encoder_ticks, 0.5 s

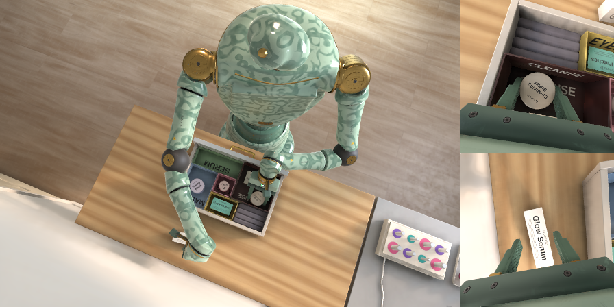R joints 81 17 -71 46 95 -123 -11, 628 -274 853, -7 -33 -94, -98 19 0, 58. L joints 48 15 -74 111 46 -106 -85, 453 -17 808, 54 -18 -82, -30 -95 0, 55. Torso joints 285. Base. Camera 601 -109 2094, -25 -2 -97, -6 100 -1
2967,2246,1245,2575,3126,646,1927,58,2599,2224,1208,3311,2568,839,1078,55,285,0,0,2048

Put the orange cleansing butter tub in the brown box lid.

2967,2245,1245,2574,3126,646,1927,58,2600,2225,1208,3309,2569,841,1076,69,285,0,0,2048
